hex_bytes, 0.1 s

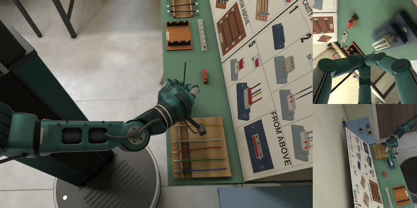R 46 559 349, 25 57 78, -91 41 -1, 2, tips 0 -10 152, 8 4 151, -8 5 152. Base. Camera 1409, -5 88 47, 100 5 0

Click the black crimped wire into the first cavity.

80E7FC834800800800FFF800800800800800800800800800800800800
